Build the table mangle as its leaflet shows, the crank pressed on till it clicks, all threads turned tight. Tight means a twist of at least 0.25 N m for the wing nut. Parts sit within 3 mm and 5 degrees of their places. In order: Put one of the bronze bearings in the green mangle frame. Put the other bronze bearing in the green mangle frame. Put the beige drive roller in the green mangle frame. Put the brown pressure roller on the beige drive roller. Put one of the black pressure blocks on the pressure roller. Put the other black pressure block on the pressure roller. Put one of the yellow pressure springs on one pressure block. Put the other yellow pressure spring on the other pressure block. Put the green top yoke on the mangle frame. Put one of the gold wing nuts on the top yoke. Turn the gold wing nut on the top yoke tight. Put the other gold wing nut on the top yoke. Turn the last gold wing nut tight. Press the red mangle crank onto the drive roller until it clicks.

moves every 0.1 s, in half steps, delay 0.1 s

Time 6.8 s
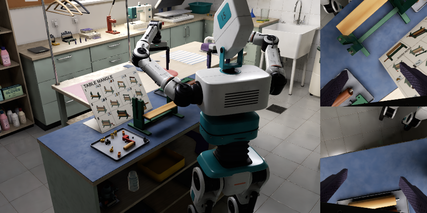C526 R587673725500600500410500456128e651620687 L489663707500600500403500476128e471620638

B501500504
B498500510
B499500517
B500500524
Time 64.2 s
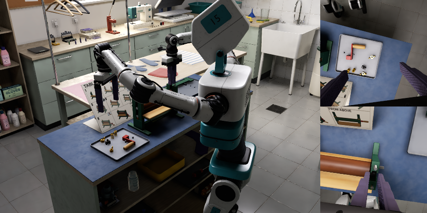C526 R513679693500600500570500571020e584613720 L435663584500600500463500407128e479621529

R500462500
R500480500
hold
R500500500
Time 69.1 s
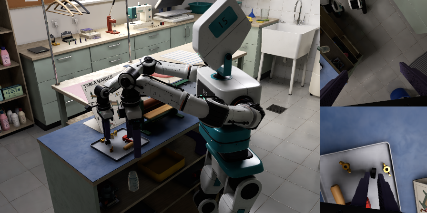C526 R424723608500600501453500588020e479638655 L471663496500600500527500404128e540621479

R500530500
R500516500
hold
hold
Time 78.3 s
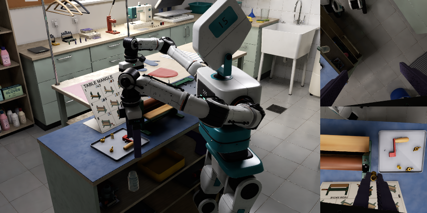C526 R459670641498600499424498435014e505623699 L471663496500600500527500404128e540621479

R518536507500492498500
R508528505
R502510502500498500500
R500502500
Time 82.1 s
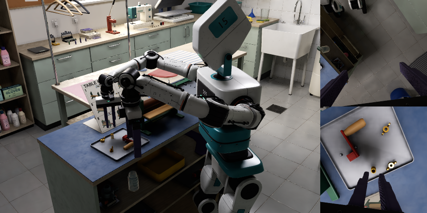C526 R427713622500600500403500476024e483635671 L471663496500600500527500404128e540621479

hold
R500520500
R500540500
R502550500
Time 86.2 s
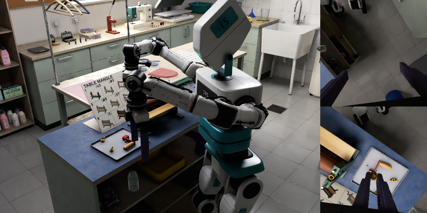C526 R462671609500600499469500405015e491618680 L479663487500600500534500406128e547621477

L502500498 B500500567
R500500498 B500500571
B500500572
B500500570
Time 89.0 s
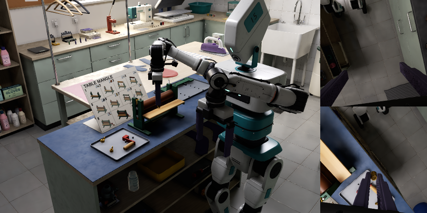C526 R492671607500600500495500400015e500619678 L540663494500600500558500418128e614621501

B500500429
R500500502 L498500502 B500500425
R500500502502502500500 B500500421
B500500420
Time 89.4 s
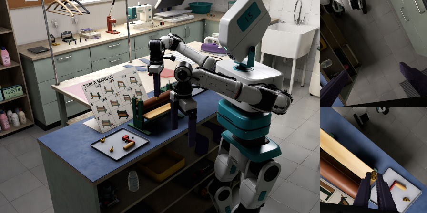C526 R492671634500600500473500404015e514619701 L513663513500600500538500408128e588621504

R500500500500500500500 B500500421
B500500423
B500500425
B500500429
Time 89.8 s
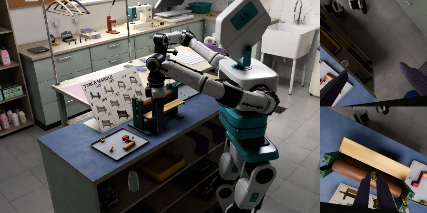C526 R498671663500600500451500413015e535619723 L490663541500600500515500401128e560621514

B500500435
B500500442
R500500498 L500500498 B500500450
B500500458
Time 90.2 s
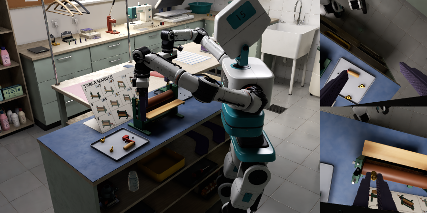C526 R508671685500600500435500424015e557619737 L477663566500600500496500400128e539621528

L500500498 B500500468
R500500498 L500500498 B500500478
L500500496 B500500488
R498498496 L500500496
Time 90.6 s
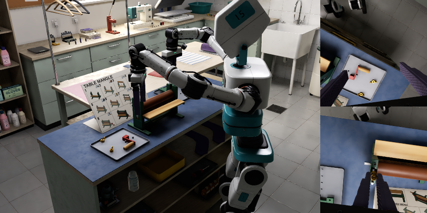C526 R513672694500600500429500430015e569619742 L472663578500600500487500401128e530621536

hold
hold
hold
hold
R498508500500498500500
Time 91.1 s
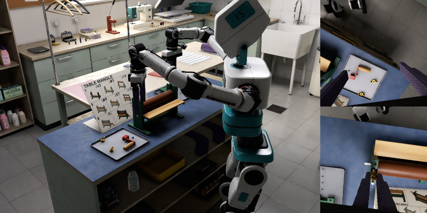C526 R513671693500600500428500430015e569618742 L472663578500600500487500401128e529621536

R498518502
R498524502500498500500
R498526502
R500526500
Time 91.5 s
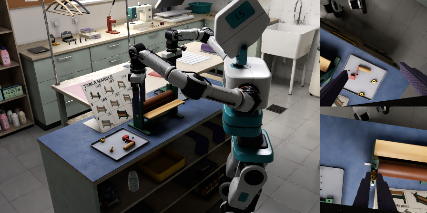C526 R513675694500600500429500429015e569620742 L472663578500600500487500401128e529621536

R500526500
R500526500
R500522500
R500512500
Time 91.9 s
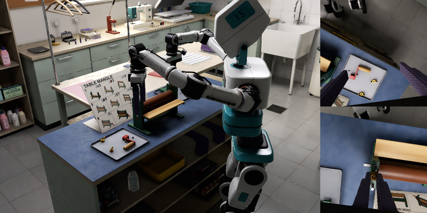C526 R513680694500600500429500429015e569622743 L472663578500600500487500401128e529621536

hold
hold
R500500500500500500539
hold
hold
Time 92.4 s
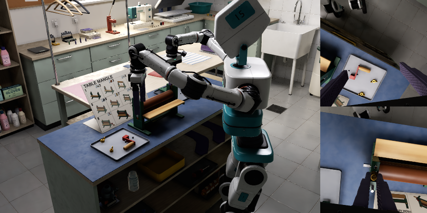C526 R513682694500600500429500429015e568623744 L472663578500600500487500401128e529621536

hold
hold
hold
R500494502
R503470516500506500500
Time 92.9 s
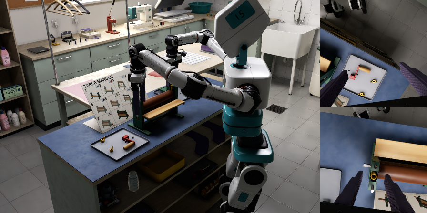C526 R513682694500600500429500429054e569623744 L472663578500600500487500401128e529621536

R506448534500516500500
R508454561500526500500e535490517
R510476585500536500500e546502527
R512500605500544500500e551520538
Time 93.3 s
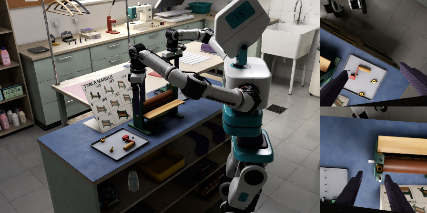C526 R514674701500600500422500437054e573621746 L472663578500600500487500401128e529621536

R516518615500546500500e553532540
R516530617500548500500e552536536
R516532617502550500500e548534530
R516532617502548498500
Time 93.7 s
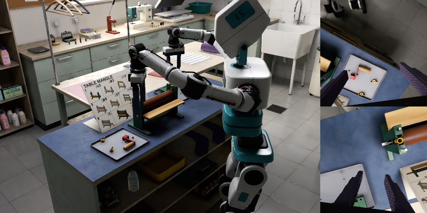C526 R517677725499600499405499468054e585627754 L472663578500600500487500401128e529621536

R516532617502548498500
R514532617502548500500
R514532615502548500500
R514532615502548500500
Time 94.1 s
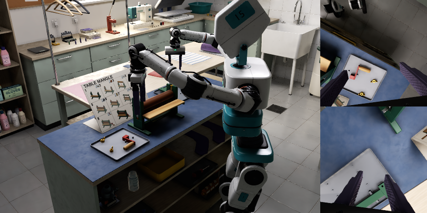C526 R521683751500600499400500504054e593634759 L472663578500600500487500401128e529621536

R514532617502548500500e514512505
R514532617502550500500e504506502
R514530617502550500500e492506499
R514532615502548500500e482504497
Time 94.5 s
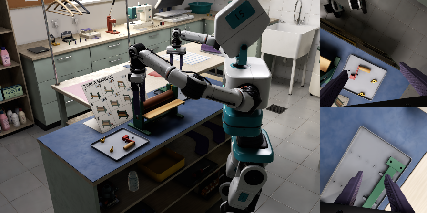C526 R524690776500600499408501540054e596638760 L472663578500600500487500401128e529621536

R512530609502544500500e471500492
R508522587502534502500
R504514558504524502500
R498506528504512500500
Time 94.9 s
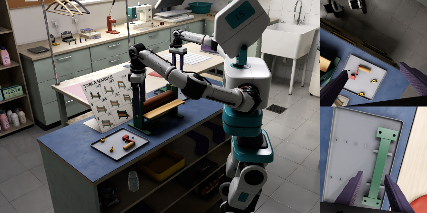C526 R528697799500600498426501568054e590638759 L472663578500600500487500401128e529621536

R495500510
R496498502
hold
hold
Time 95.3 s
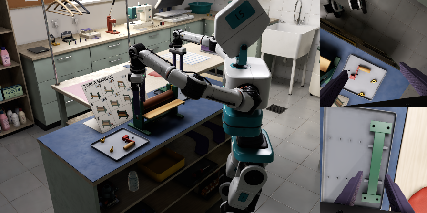C526 R528698803500600500430500571054e587638758 L472663578500600500487500401128e529621536

hold
R498500498
hold
R498500500
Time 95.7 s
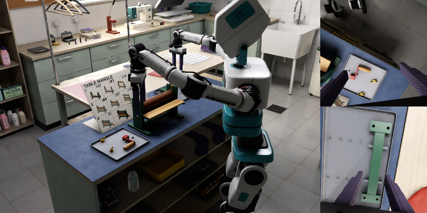C526 R527698803500600500430500571054e587638758 L472663578500600500487500401128e529621536

hold
hold
hold
R496526502
R492552503500498500500
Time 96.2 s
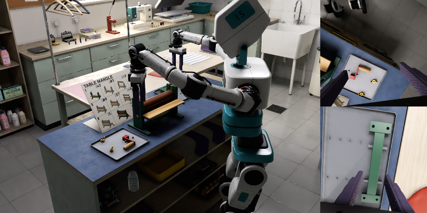C526 R527698803500600500430500571054e587638758 L472663578500600500487500401128e529621536

R492574503
R496582502
R500582502
R500576502
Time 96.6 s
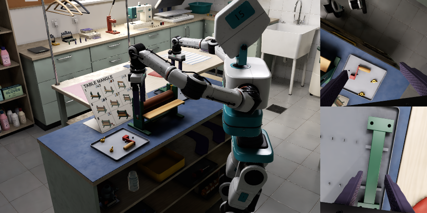C526 R526712803501600500429500571054e586643758 L472663578500600500487500401128e529621536

R500566500
R500554500
R500538500
R498524500
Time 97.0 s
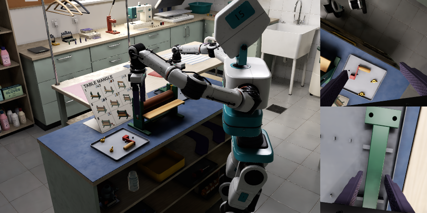C526 R526727803500600500429500571054e585649758 L472663578500600500487500401128e529621536

R498510500
hold
hold
hold
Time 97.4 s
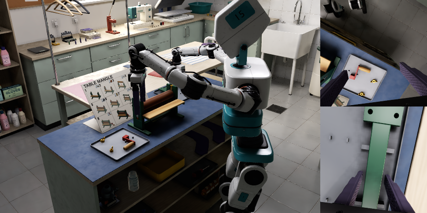C526 R526730803500600500429500571054e585650758 L472663578500600500487500401128e529621536

hold
hold
R502500500
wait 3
R500500500498500500460
R500500500498500500460
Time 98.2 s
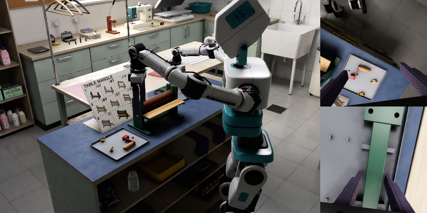C526 R526730803500600500429500571054e585650758 L472663578500600500487500401128e529621536

R500500500500500500460
R500500500502500500460
R500500500500500500490
R500500500500500500490
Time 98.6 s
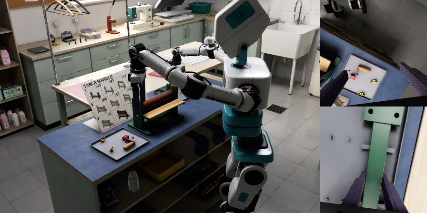C526 R526730803500600499429500571038e585650758 L472663578500600500487500401128e529621536

R500500500502500500490
hold
hold
hold
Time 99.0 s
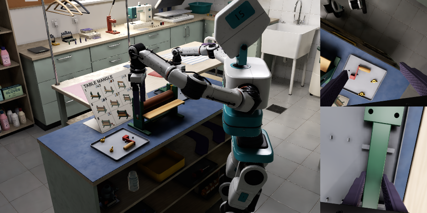C526 R526730803500600499429500571038e585650758 L472663578500600500487500401128e529621536

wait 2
R497474490500500500500
R492448471
R480428440
R474428412e530470506
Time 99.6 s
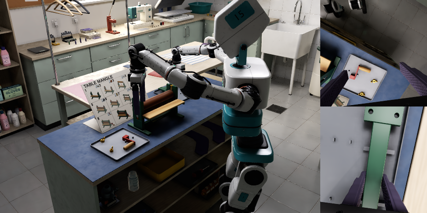C526 R525726801501600500429501571038e587648759 L472663578500600500487500401128e529621536

R471428398e522472504
R472432394e508476501
R470434394e500476496
R470436394
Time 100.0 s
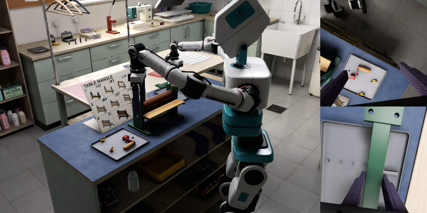C526 R520713781500600500430500571038e592643760 L472663578500600500487500401128e529621536

R470436394
R470436392
R470436394
R470436394
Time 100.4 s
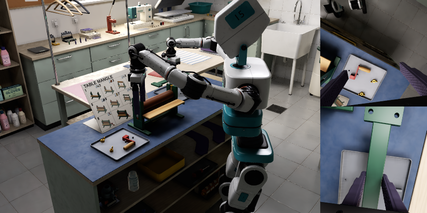C526 R513701758500600500430500571038e588638758 L472663578500600500487500401128e529621536

R472438394e460462475
R472438394e456460471
R472438394e452458464
R472438394e449458458
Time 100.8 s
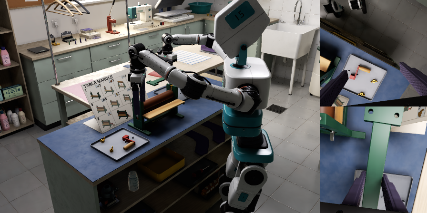C526 R507689735500600500430500571038e579630753 L472663578500600500487500401128e529621536

R472438396500498500500e449460452
R472440396e446460446
R470450394e448464442
R470462390e448470438
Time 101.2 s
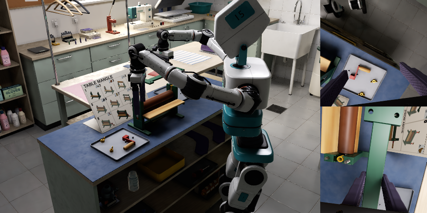C526 R500677712501600500429500571038e568622742 L472663578500600500487500401128e529621536

R470480386e449478434
R468494383e447484430
R468502385e449490426
R472504394e453494426
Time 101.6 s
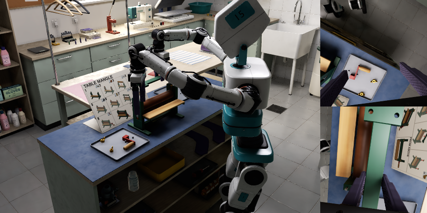C526 R493673688501600500429500571038e556617728 L472663578500600500487500401128e529621536

R480510418e466502443
R486516447e479506464
R494510477e491504485
R498498496e498500496
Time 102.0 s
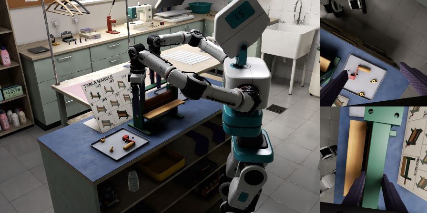C526 R488677669500600500429500570038e548617715 L472663578500600500487500401128e529621536

Re500498500
hold
hold
hold
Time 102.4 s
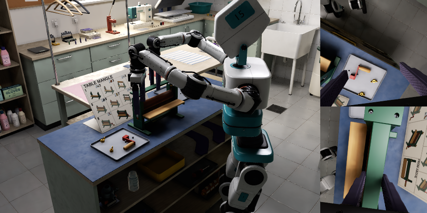C526 R488677669500600500429500570038e547617715 L472663578500600500487500401128e529621536

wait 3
R504494500
R506498498
R506502498
R504504498
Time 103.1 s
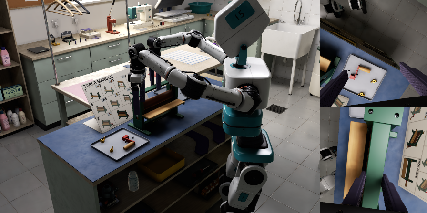C526 R489678669500600500429500571038e547617715 L472663578500600500487500401128e529621536

R502504500502502500500
R502504500
R502504498500500500500
R502504498
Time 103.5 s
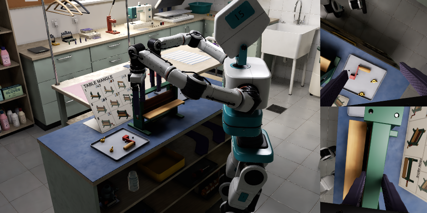C526 R489681669500600501429500571038e547618716 L472663578500600500487500401128e529621536

R500504500
R500504500
R502504500
R502504500
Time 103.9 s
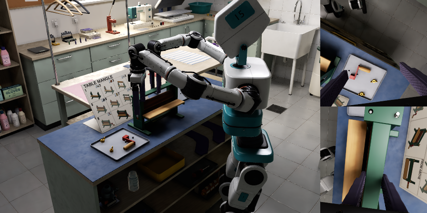C526 R489683669500600500430500571038e547619716 L472663578500600500487500401128e529621536

R502504500
hold
hold
R502496500502500500512
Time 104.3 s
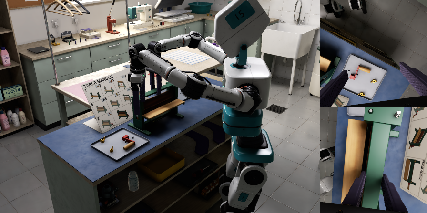C526 R489684669500600499429500571038e547620717 L472663578500600500487500401128e529621536

R502502500
hold
hold
hold
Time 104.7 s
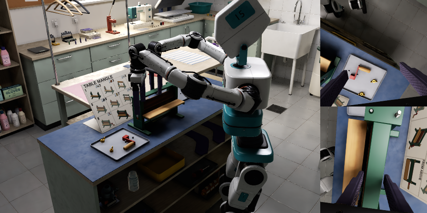C526 R489684668499600500429500571050e547620717 L472663578500600500487500401128e529621536

R500484496500498500500
R503456492498494500500
R512450471498478500500
R524468442500454500500
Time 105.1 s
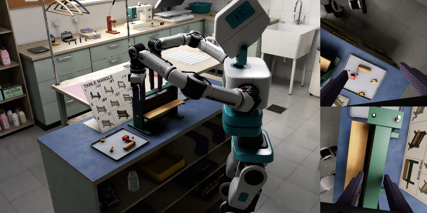C526 R489679667499600499427500568050e547618716 L472663578500600500487500401128e529621536

R532494418502436500500e489490461
R535514406502430500500
R535542410500432500500
R532574422500440498500
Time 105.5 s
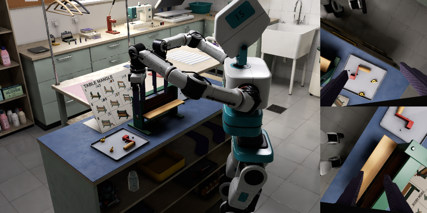C526 R496679649499600500404499527050e545616708 L472663578500600500487500401128e529621536

R527592432500446498500
R525598434500448500500
R525598434498448500500
R525598436498450500500e477544456
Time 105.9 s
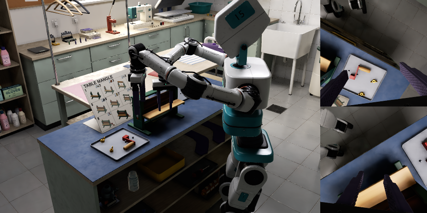C526 R502699634500600501401500485050e539625700 L472663578500600500487500401128e529621536

R520584445498460500500
R515560461500470502500
R510534479500482502500
hold
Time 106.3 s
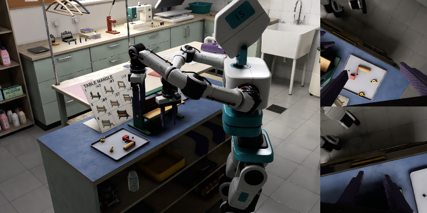C526 R506715623500600501409500458050e535634692 L472663578500600500487500401128e529621536

R500502500
hold
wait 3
R498498500
hold
